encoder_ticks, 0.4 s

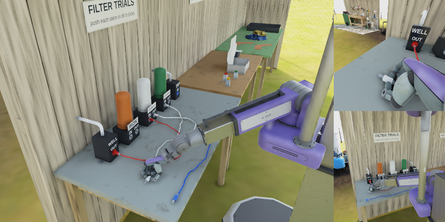R joints -54 75 126 -8 -29 55, 468 619 -4, -13 50 -86, 97 26 0, 0, tips 19 36 103, 19 59 103, 7 33 79, -8 29 71, -17 31 62. Torso joints 674. Base. Camera -135 1237 837, 55 -68 -48, -78 -62 -1
1428,2905,126,1958,1722,2678,0,19,36,103,19,59,103,7,33,79,-8,29,71,-17,31,62,674,0,0,2048

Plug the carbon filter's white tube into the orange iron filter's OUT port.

1434,2928,121,1955,1698,2683,0,22,63,82,25,33,79,7,31,72,-8,28,65,-16,31,57,674,0,0,2048
